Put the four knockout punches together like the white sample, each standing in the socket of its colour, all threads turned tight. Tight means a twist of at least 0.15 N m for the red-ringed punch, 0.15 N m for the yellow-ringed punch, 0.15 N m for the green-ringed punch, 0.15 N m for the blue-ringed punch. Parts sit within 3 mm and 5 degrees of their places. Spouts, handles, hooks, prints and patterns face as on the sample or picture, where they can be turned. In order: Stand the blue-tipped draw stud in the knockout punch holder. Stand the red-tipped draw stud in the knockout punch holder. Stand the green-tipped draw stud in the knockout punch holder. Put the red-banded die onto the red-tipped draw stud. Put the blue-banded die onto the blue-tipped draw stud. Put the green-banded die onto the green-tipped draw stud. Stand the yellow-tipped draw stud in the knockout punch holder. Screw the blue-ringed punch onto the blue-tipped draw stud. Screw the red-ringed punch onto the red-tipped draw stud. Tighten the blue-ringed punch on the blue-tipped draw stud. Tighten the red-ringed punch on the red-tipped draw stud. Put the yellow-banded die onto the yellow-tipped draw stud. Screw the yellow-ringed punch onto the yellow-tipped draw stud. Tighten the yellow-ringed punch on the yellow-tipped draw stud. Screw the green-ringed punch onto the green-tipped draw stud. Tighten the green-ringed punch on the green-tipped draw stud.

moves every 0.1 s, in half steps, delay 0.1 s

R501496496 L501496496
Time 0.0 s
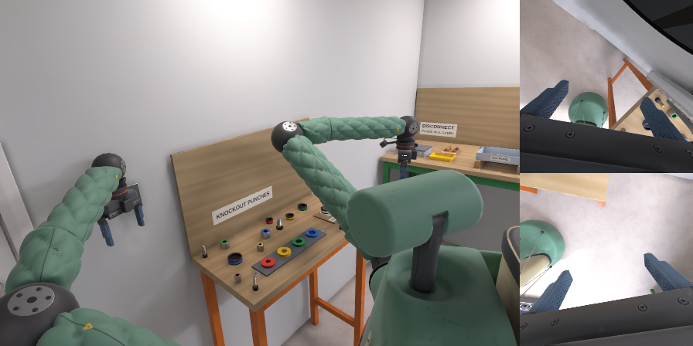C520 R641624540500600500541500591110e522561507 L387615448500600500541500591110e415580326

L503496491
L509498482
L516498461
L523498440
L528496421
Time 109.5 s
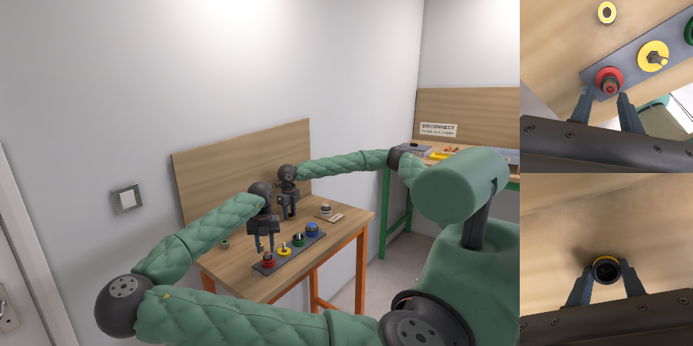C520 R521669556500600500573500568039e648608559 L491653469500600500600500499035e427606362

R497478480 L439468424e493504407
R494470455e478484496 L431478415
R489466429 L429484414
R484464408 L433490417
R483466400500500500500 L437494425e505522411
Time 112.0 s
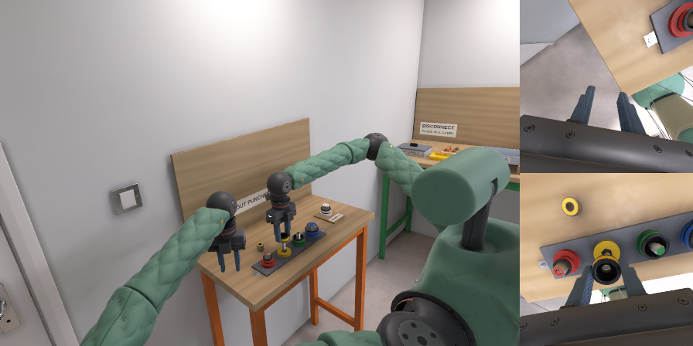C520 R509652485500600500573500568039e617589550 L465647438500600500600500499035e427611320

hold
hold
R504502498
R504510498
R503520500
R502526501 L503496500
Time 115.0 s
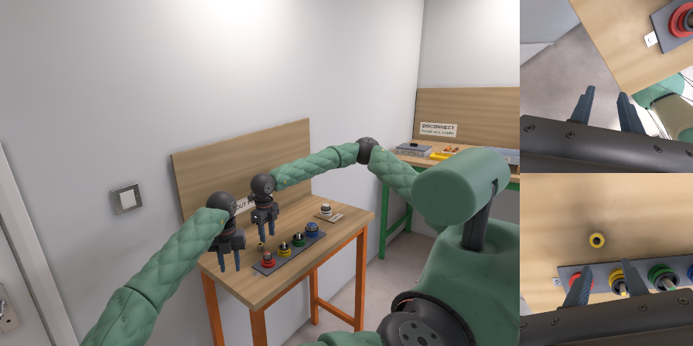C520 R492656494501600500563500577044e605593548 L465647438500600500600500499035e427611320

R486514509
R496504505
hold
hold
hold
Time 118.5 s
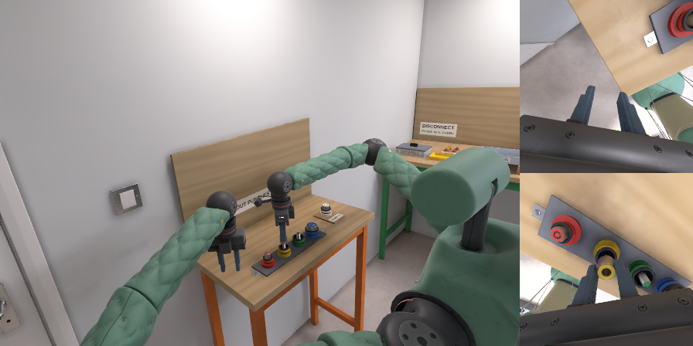C520 R509653486500600500504500600027e616596552 L465647438500600500600500499035e427611320

R503522500
R503518500
R503512500
R503504500
hold
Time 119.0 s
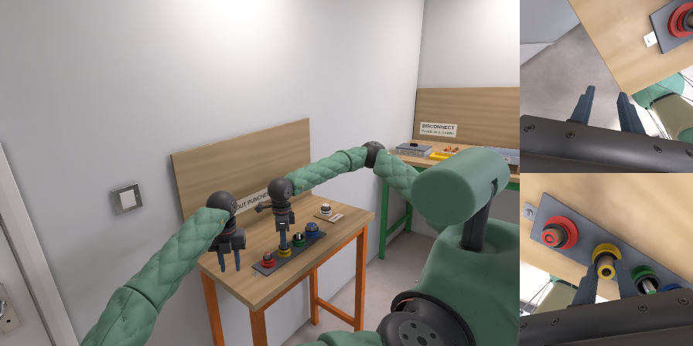C520 R509658486500600501504499600027e616599553 L465647438500600500600500499035e427611320

hold
R503500500498526499500e494498498
R503500500498558499500
R503500500500582500500
R504500498500600500500e498480493
R503500500500610500500
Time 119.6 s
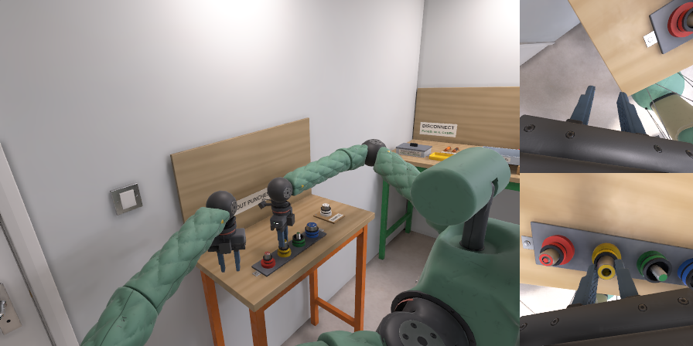C520 R509658486500600500550500587027e616596552 L465647438500600500600500499035e427611320

R503500500500610500500e496476492
R506500499500610500500
R506500499500610500500e497474490
R506500499500610500500
R504500498500612500500e494472488
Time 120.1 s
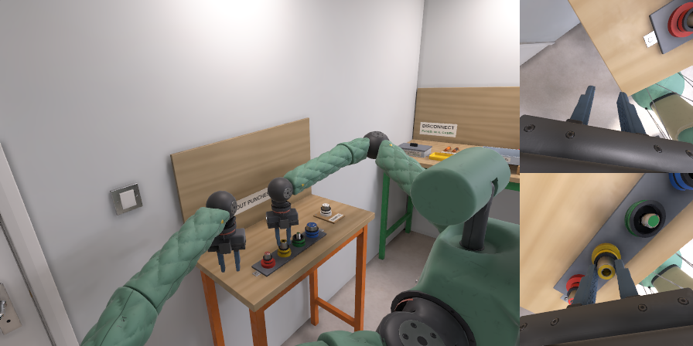C520 R509658486500600500600500500027e617587550 L465647438500600500600500499035e427611320

R504500498498610499500
R504500498498612499500e494470485
R504500498500612500500
R504500498500610500500e492468484
R504500498498610499500
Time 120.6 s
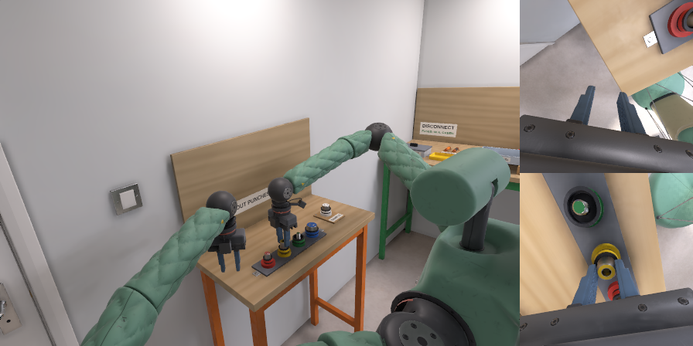C520 R509658486500600500550500413027e618578546 L465647438500600500600500499035e427611320

R504500498498610499500e490466480
R504498498500608500500
R504498498500610500500
R504498498498612499500e488460473
R504498498498608499500
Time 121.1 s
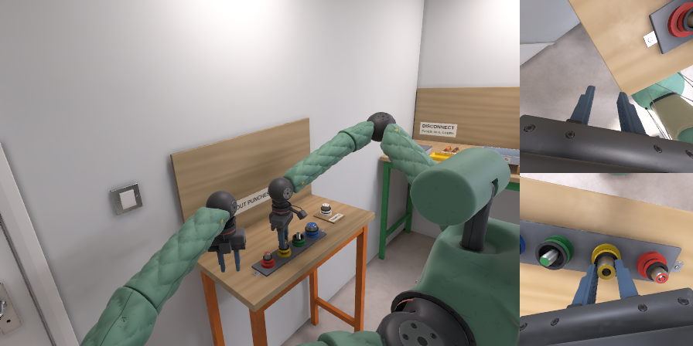C520 R509658486499600500450500413027e618566540 L465647438500600500600500499035e427611320

R504498498500610500500
R504498498500610500500e482456464
R502498497498610499500
R502498497498608499500
R503498500500592500500e479462462
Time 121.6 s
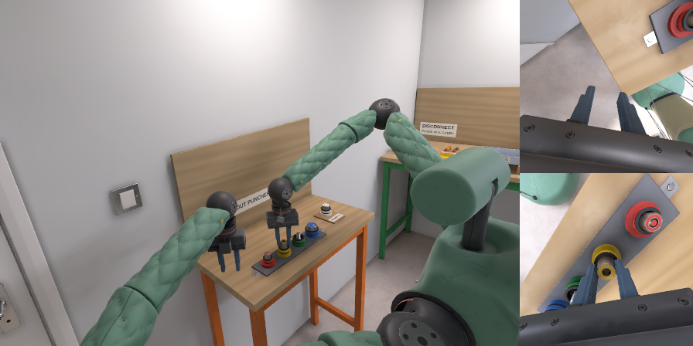C520 R509658485499600500400499499027e617552530 L465647438500600500600500499035e427611320

R503498500500570500500
R503498500500538500500
hold
hold
R504498498500500500510
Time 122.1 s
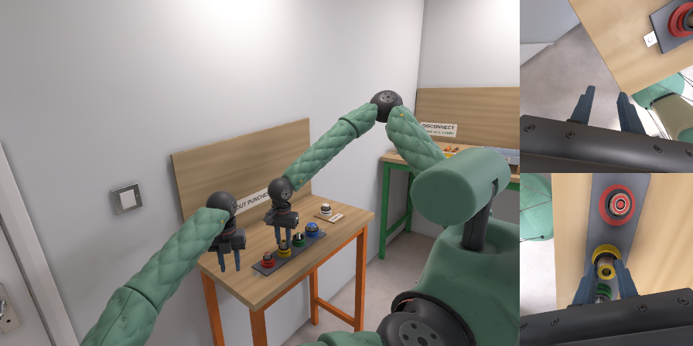C520 R509658485499600500409499541027e615544523 L465647438500600500600500499035e427611320

hold
hold
R503498500
R503498500500494500500
R504498501500468500500
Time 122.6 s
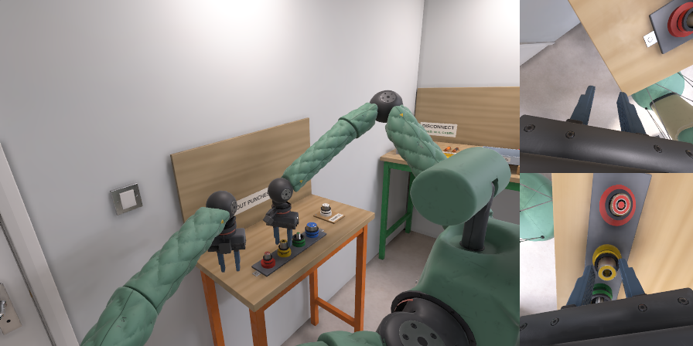C520 R509658485499600500409499540037e615544523 L465647438500600500600500499035e427611320

R504498501500438500500
R502498501500414500500
R502498501500398500500e493558542
R503498500500392500500
R504496498500388500500
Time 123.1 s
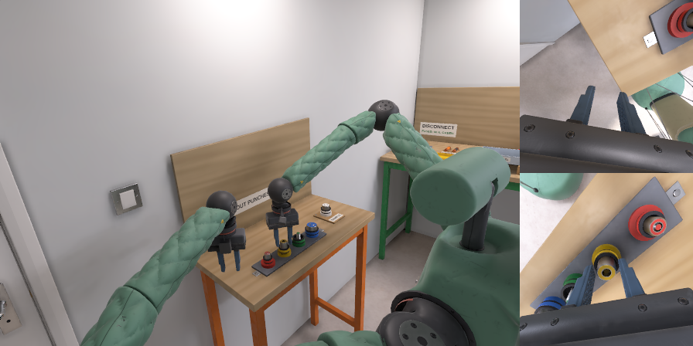C520 R509658486500600500405500469037e617554531 L465647438500600500600500499035e427611320

R503496500500390500500e493560535
R503498500500392500500
R503498500500392500500e493554530
R503498500499390502500
R503498500499392502500e492548524
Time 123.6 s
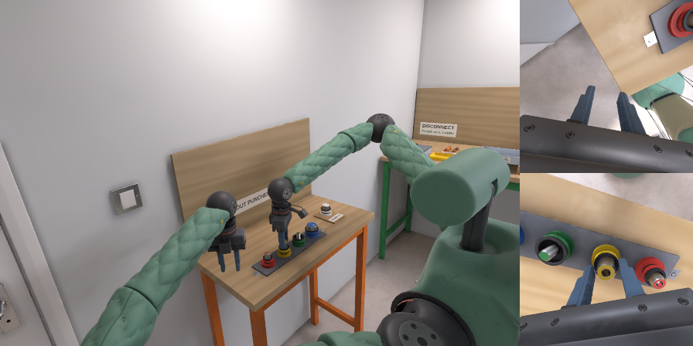C520 R509658486500600500479500402037e617568541 L465647438500600500600500499035e427611320

R503498500500390500500
R503498500500390500500
R503498500500392500500e491546518
R502498501500392500500
R503498500500390500500e489542514
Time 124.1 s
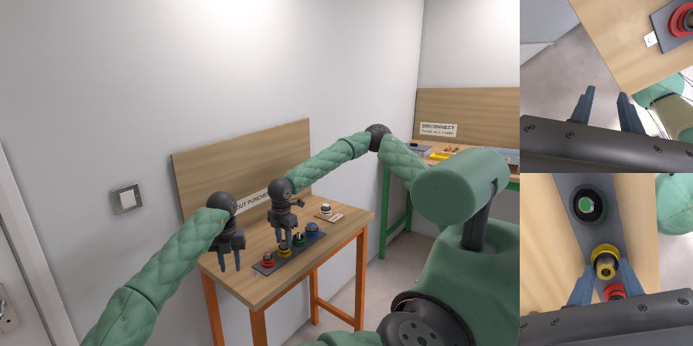C520 R509658486500600500574500433037e617579547 L465647438500600500600500499035e427611320

R503498500500390500500
R503496500500388500500e492540514
R503498500500390500500
R503498500500392500500e493538512
R503498500500390500500
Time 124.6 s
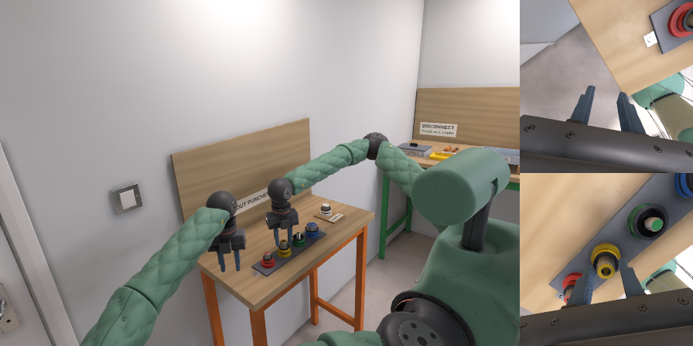C520 R509658486500600500595500530037e617589550 L465647438500600500600500499035e427611320

R503496500500390500500e490540510
R503498500500390500500e491536508
R503498500500392500500
R503498500500404500500e491530506
R503498500500422500500
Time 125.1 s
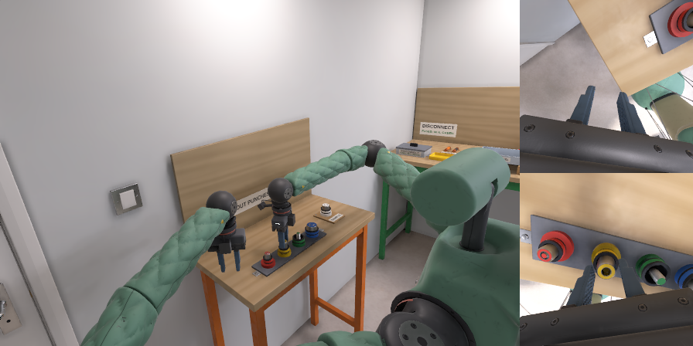C520 R509658486500600500525500597037e616597553 L465647438500600500600500499035e427611320

R503498500500456500500
R503498500500486500500
hold
hold
R503498500500500500463
hold
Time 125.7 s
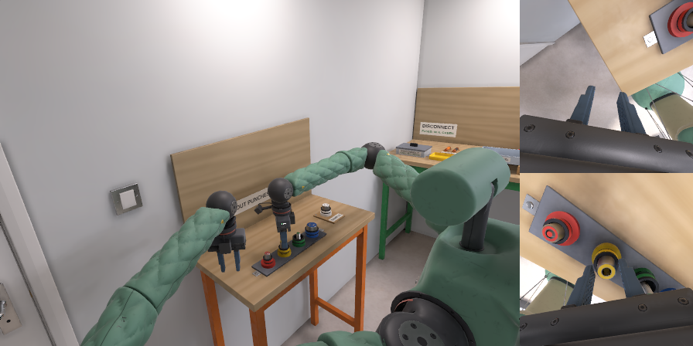C520 R509658486500600500497500600037e616600553 L465647438500600500600500499035e427611320

hold
R503496500
R503496500500506500500
R503496500500536500500
R503496500500570500500e498484496
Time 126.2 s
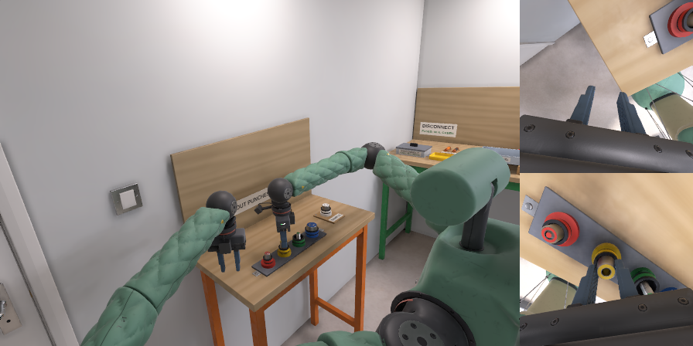C520 R509658486500600500502500600027e616600553 L465647438500600500600500499035e427611320

R504496498500594500500
R504496498500606500500
R503496500500610500500e496476492
R503496500500608500500
R503496500500612500500e496470489
